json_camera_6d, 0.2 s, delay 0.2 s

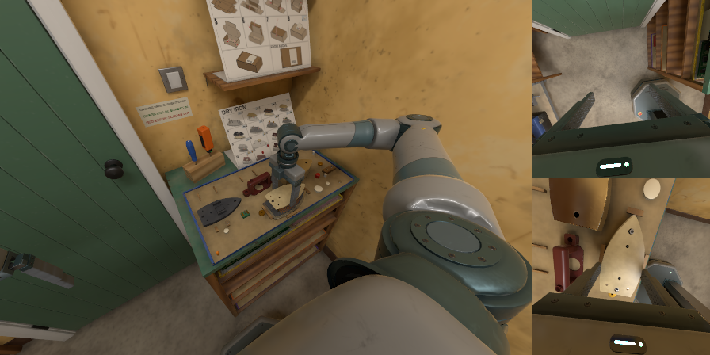R 69 67 705, 0 70 71, 62 56 -55, 93. L -534 278 399, 0 72 70, 83 -39 40, 128. Base. Head -34 44. Camera 621, 0 -71 -70
{"right": {"position": [0.069, 0.067, 0.705], "rotation": [0.786, -0.440, 0.433, 0.618, 0.558, -0.554], "gripper": 0.093}, "left": {"position": [-0.534, 0.278, 0.399], "rotation": [-0.563, -0.578, 0.591, 0.827, -0.394, 0.402], "gripper": 0.128}, "base": [0.000, 0.000, 0.000], "head": [-0.597, 0.774]}

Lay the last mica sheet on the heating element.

{"right": {"position": [0.071, 0.067, 0.706], "rotation": [0.786, -0.441, 0.433, 0.618, 0.559, -0.553], "gripper": 0.087}, "left": {"position": [-0.534, 0.278, 0.398], "rotation": [-0.563, -0.579, 0.590, 0.827, -0.393, 0.402], "gripper": 0.128}, "base": [0.000, 0.000, 0.000], "head": [-0.596, 0.774]}
